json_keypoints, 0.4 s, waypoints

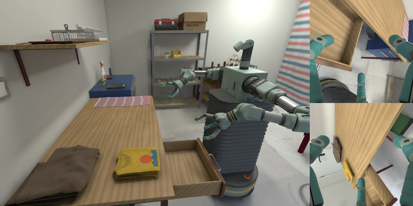R 586 -78 956, 80 22 -55, -59 24 -77, 125, tips 0 -71 147, 61 35 147, -61 35 147. L 461 368 901, 74 -35 -57, 52 -25 82, 109, tips 0 63 147, 54 -31 147, -54 -31 147. Base. Camera 804 1083 1379, -9 -92 -39, -99 10 -1
{"right": {"points": [489.1, -104.9, 1022.2, 628.5, -95.4, 1011.8, 542.8, -60.5, 900.6], "thumb": [0.0, -70.7, 146.6], "index": [60.8, 35.2, 146.9], "middle": [-60.6, 35.1, 146.8]}, "left": {"points": [371.8, 410.1, 969.5, 494.2, 352.2, 953.6, 427.2, 384.3, 847.6], "thumb": [0.0, 62.8, 146.8], "index": [54.5, -31.4, 146.9], "middle": [-54.0, -31.4, 147.2]}, "base": [0.0, 0.0, 0.000]}

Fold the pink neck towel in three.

{"right": {"points": [444.1, -127.3, 1015.0, 579.6, -115.4, 981.2, 477.4, -124.5, 878.9], "thumb": [0.0, -70.8, 146.6], "index": [60.2, 34.9, 146.8], "middle": [-60.4, 35.0, 146.8]}, "left": {"points": [372.1, 410.2, 969.5, 494.6, 352.3, 953.8, 427.3, 384.5, 847.4], "thumb": [0.0, 63.0, 146.8], "index": [54.7, -31.7, 146.8], "middle": [-54.2, -31.7, 147.2]}}
